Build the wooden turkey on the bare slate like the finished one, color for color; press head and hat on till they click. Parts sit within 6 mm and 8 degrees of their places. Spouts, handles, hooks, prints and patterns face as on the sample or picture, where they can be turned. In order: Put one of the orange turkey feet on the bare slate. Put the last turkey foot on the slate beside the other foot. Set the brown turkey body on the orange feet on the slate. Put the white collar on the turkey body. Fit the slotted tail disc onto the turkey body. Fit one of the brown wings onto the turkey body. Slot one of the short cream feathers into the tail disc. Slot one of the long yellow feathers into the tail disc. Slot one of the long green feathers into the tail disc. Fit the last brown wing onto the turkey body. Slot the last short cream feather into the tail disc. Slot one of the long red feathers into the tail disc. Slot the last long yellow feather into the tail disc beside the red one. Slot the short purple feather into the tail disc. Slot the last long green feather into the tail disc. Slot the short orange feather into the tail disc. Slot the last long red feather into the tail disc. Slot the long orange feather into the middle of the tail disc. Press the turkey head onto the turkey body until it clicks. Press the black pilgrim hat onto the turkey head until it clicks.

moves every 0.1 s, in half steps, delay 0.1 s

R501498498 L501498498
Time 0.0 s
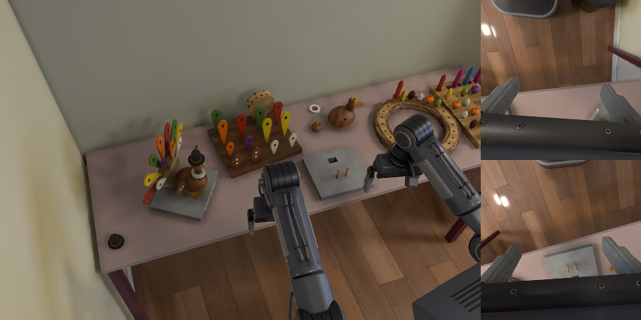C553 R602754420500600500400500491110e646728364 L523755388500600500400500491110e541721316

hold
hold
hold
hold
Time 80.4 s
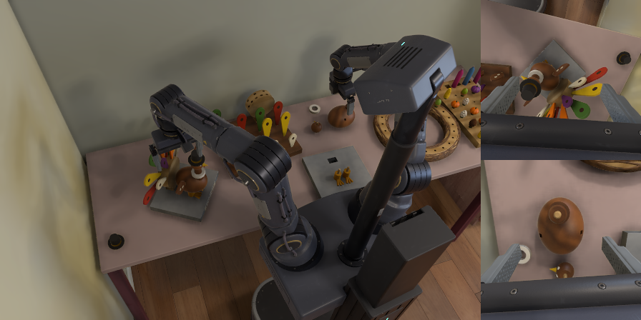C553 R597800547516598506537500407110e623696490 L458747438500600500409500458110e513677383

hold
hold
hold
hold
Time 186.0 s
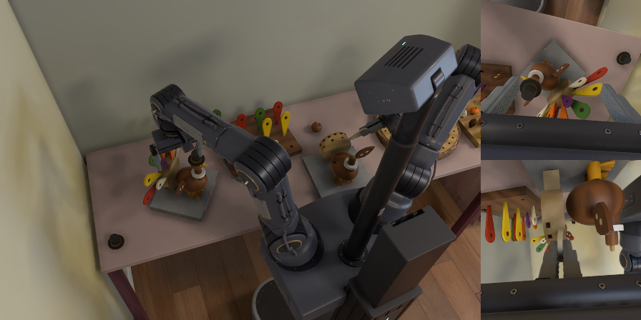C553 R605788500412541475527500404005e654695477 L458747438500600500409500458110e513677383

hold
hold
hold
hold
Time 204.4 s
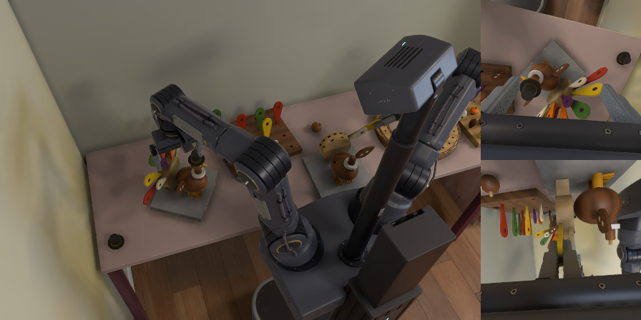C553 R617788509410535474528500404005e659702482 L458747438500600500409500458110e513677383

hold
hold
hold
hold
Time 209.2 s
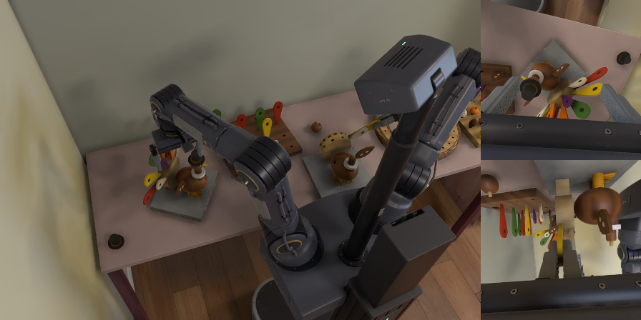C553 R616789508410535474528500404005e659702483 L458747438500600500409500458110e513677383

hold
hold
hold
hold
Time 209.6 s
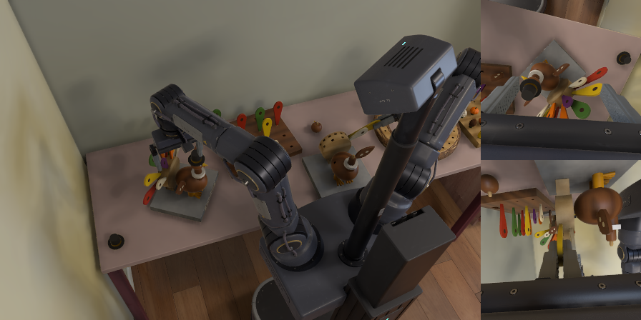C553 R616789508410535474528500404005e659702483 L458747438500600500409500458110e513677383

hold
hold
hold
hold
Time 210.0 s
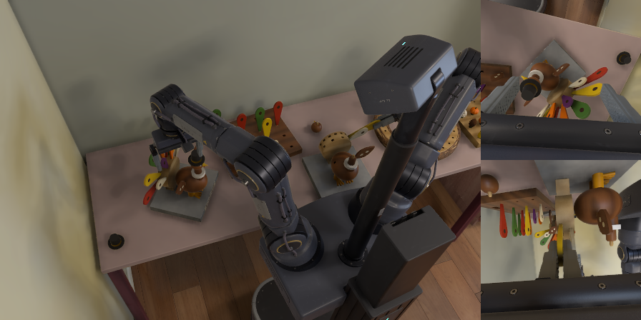C553 R616789508410535474528500404005e659702483 L458747438500600500409500458110e513677383

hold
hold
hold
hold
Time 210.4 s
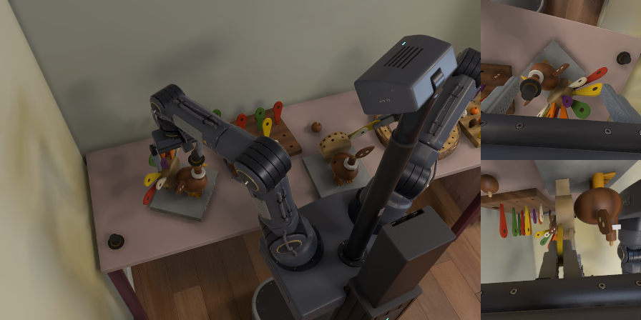C553 R616789508410535474528500404005e659702483 L458747438500600500409500458110e513677383

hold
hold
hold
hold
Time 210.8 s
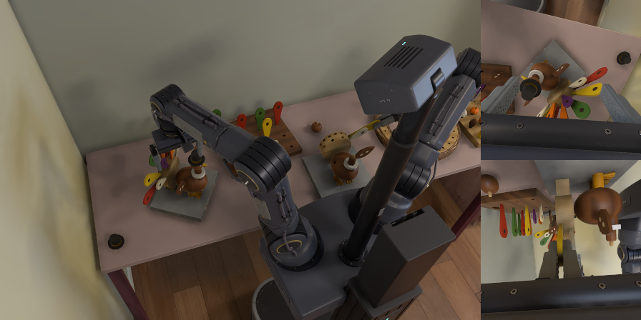C553 R616789508410535474528500404005e659702483 L458747438500600500409500458110e513677383

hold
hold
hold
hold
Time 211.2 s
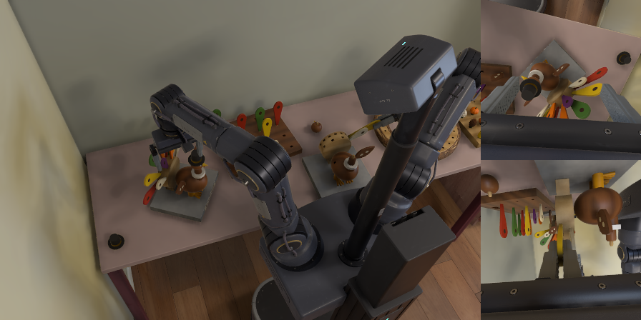C553 R616789508410535474528500404005e659702483 L458747438500600500409500458110e513677383

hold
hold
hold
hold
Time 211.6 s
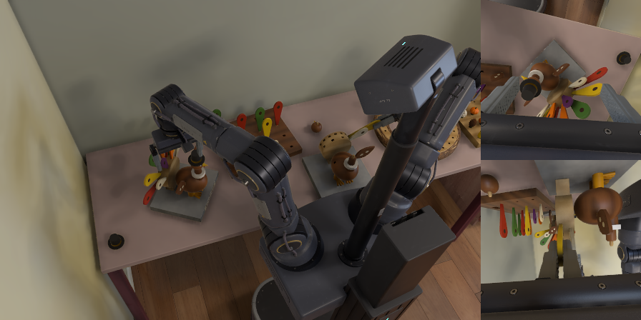C553 R616789508410535474528500404005e659702483 L458747438500600500409500458110e513677383

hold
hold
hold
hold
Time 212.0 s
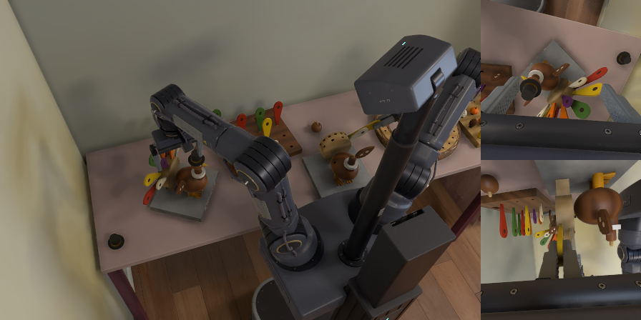C553 R616789508410535474528500404005e659702483 L458747438500600500409500458110e513677383

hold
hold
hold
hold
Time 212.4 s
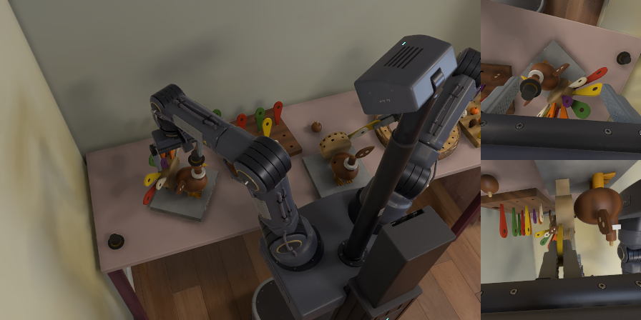C553 R616789508410535474528500404005e659702483 L458747438500600500409500458110e513677383

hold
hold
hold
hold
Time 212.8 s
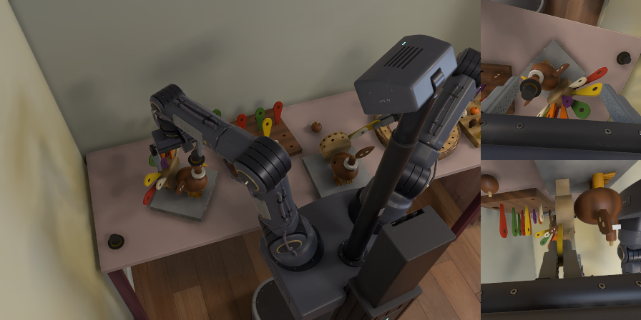C553 R616789508410535474528500404005e659702483 L458747438500600500409500458110e513677383

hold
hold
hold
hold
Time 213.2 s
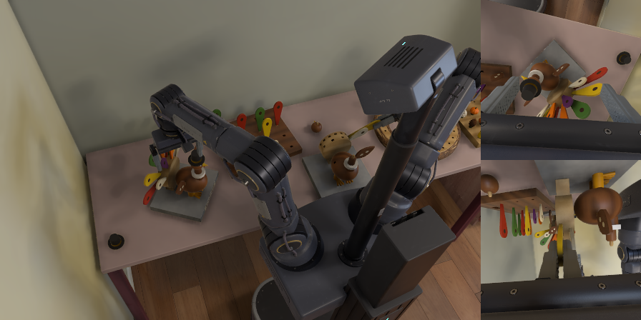C553 R616789508410535474528500404005e659702483 L458747438500600500409500458110e513677383

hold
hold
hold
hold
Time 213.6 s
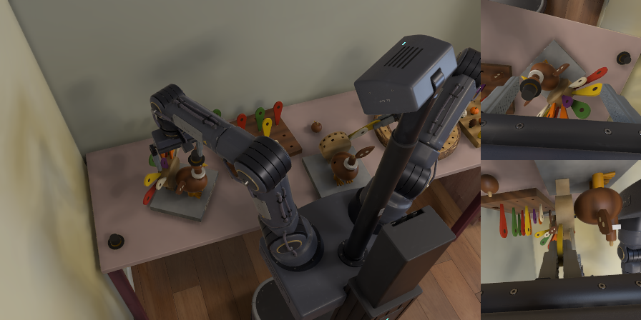C553 R616789508410535474528500404005e659702483 L458747438500600500409500458110e513677383

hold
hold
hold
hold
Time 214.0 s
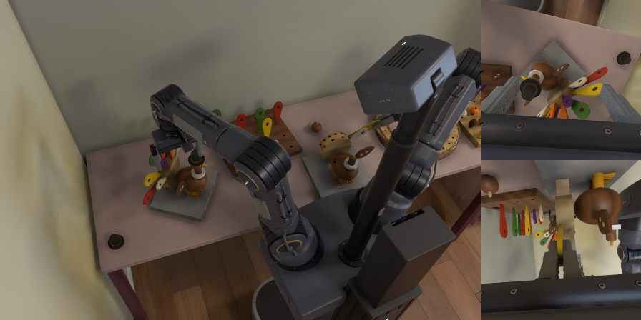C553 R616789508410535474528500404005e659702483 L458747438500600500409500458110e513677383

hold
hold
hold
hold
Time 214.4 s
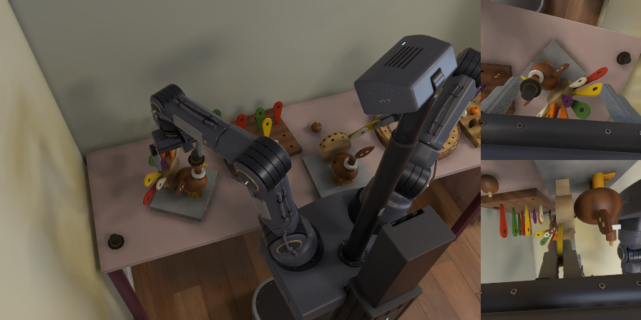C553 R616789508410535474528500404005e659702483 L458747438500600500409500458110e513677383

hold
R497500497500500500500
R493502495
R489502494
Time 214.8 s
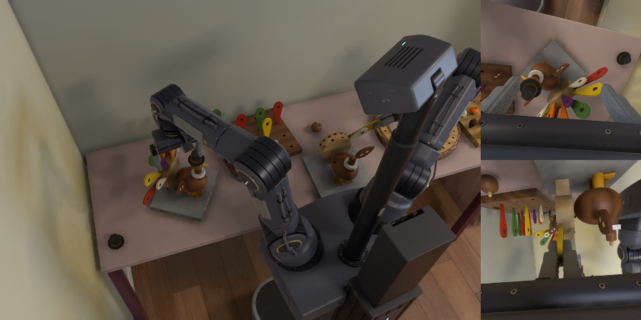C553 R616789508410535474528500404005e659702483 L459747438500600500409500458110e513677383

R486504493
R484504492
R483504494
hold
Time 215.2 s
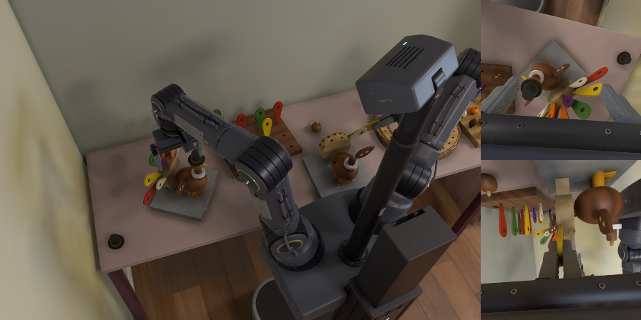C553 R616789508410534474528500404005e659702483 L459747438500600500409500458110e513677383

hold
hold
hold
hold
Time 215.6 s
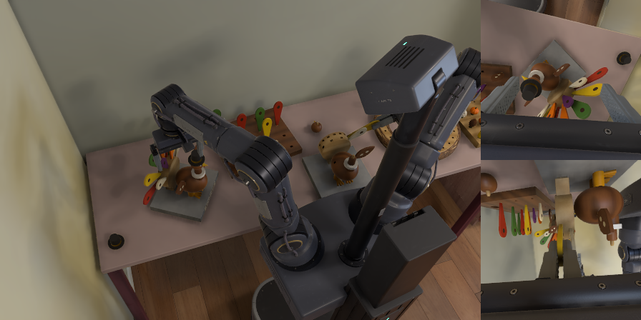C553 R615789508410534474528500404005e659702483 L459747438500600500409500458110e513677383

hold
hold
R487506493501500498500
hold
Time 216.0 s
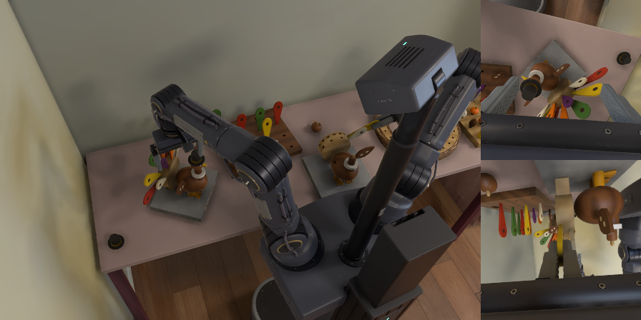C553 R615789508410534474528500404005e659702483 L459747438500600500409500458110e513677383

hold
hold
hold
hold
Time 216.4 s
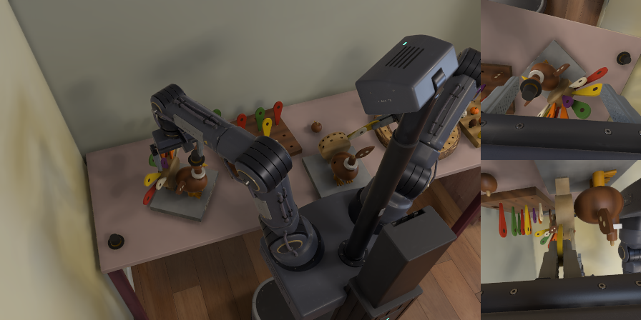C553 R615789508410534474528500404005e659702483 L459747438500600500409500458110e513677383

hold
hold
hold
hold
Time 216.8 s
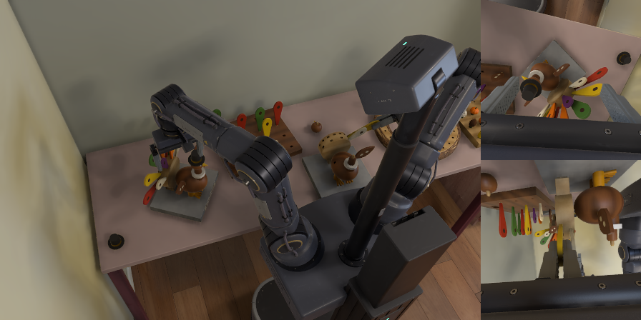C553 R615789508410534474528500404005e659702483 L459747438500600500409500458110e513677383

hold
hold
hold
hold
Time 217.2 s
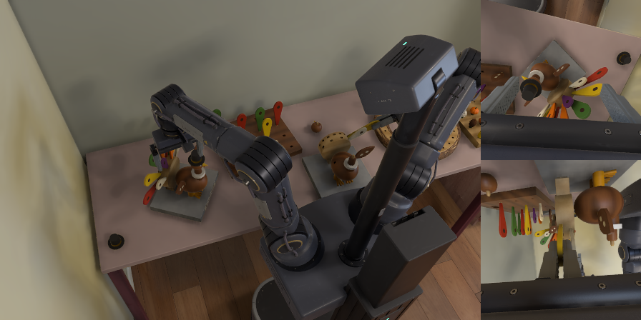C553 R615789508410534474528500404005e659702483 L459747438500600500409500458110e513677383

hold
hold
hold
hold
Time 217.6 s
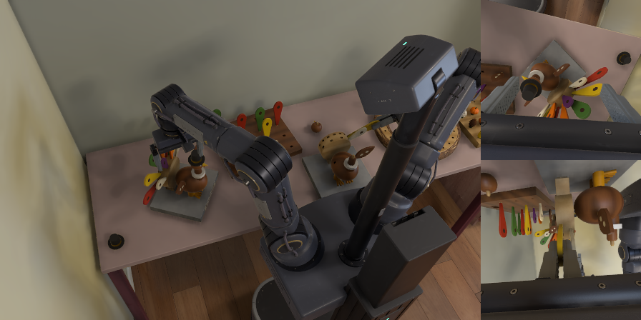C553 R615789508410534474528500404005e659702483 L459747438500600500409500458110e513677383

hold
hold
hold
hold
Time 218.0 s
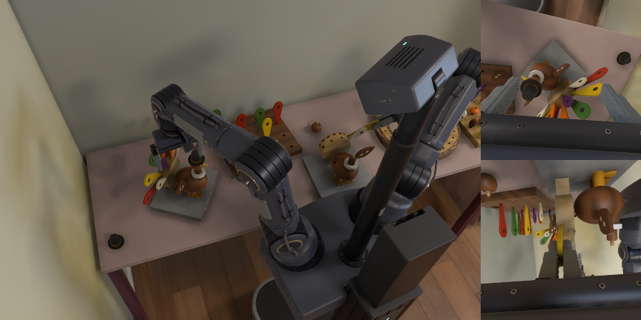C553 R615789508410534474528500404005e659702483 L459747438500600500409500458110e513677383

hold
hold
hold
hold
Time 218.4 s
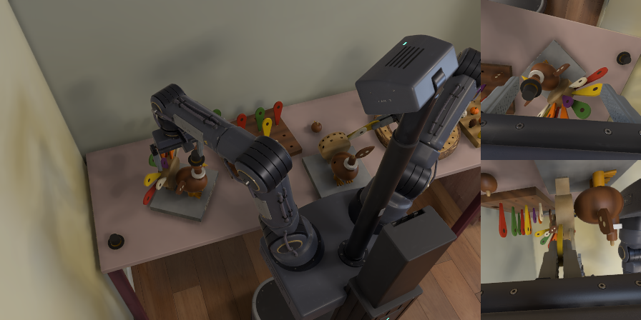C553 R615789508410534474528500404005e659702483 L459747438500600500409500458110e513677383

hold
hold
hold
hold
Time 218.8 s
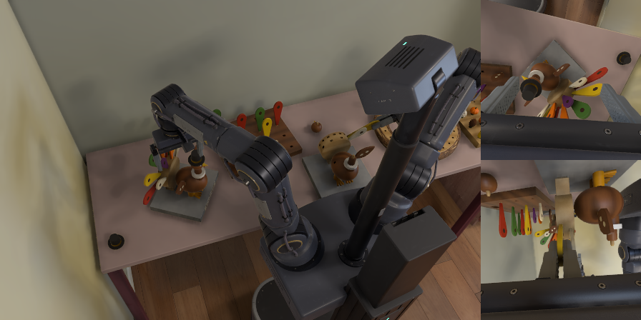C553 R615789508410534474528500404005e659702483 L459747438500600500409500458110e513677383

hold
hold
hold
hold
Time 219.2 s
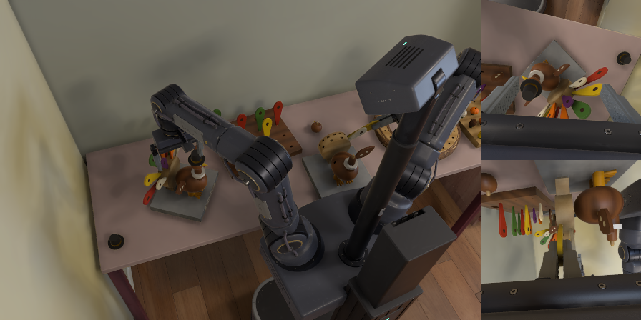C553 R615789508410534474528500404005e659702483 L459747438500600500409500458110e513677383

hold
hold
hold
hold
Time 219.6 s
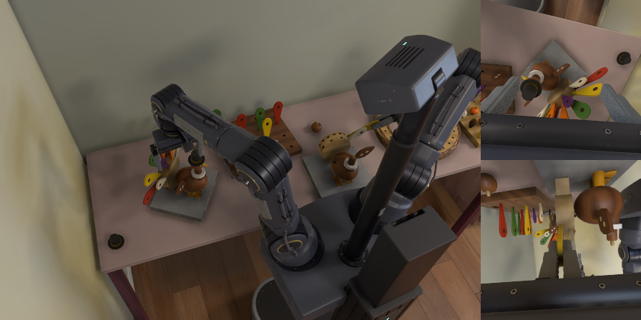C553 R615789508410534474528500404005e659702483 L459747438500600500409500458110e513677383

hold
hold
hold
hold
